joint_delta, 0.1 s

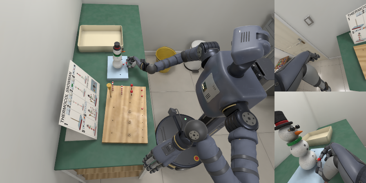R joints -5 40 -14 111 -32 -71 147, 529 -439 68, 88 -9 -47, -5 -99 10, 2, tips 17 33 107, 19 56 108, 6 44 67, -10 41 60, -22 41 54. L joints 96 69 -65 124 72 -105 70, 462 315 349, 0 0 -100, -92 -38 0, 96, tips 15 12 123, 21 -106 124, 4 -106 125, -13 -107 122, -28 -104 102. Torso joints 691. Base. Camera 619 469 1090, -12 -53 -84, -99 11 7

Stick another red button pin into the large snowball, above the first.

R489508509478500528519499t500501499i501497499m500500500r500500499l500500500 L500501500500500501499500 B500500500
